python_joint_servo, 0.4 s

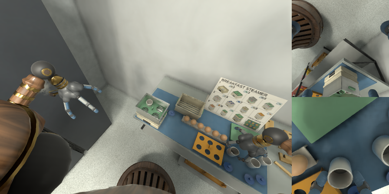R joints 96 83 -123 118 62 -65 -144, 420 -548 880, 4 -5 -100, -100 9 -5, 169, tips 0 -141 158, 140 0 160, 1 47 179, -47 -2 179. L joints -74 -61 97 129 84 -103 -93, 419 476 1095, 9 -26 -96, 44 88 -20, 195, tips 0 110 179, 110 0 179, 0 -110 179, -110 0 179. Torso joints 451. Base. Camera 106 16 1689, 60 14 -79, 22 -98 0
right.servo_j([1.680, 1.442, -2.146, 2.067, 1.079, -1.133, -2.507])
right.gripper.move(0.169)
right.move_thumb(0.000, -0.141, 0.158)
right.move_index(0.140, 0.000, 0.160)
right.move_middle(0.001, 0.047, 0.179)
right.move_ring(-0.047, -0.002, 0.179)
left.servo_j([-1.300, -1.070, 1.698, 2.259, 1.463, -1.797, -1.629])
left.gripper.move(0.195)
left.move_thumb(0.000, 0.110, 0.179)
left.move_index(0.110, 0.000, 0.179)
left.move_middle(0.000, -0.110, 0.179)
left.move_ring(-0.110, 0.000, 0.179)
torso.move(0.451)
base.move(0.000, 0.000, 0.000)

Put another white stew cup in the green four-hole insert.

right.servo_j([1.685, 1.472, -2.119, 2.100, 1.110, -1.150, -2.501])
right.gripper.move(0.154)
right.move_index(0.140, 0.000, 0.161)
right.move_middle(-0.002, 0.044, 0.178)
right.move_ring(-0.044, 0.000, 0.178)
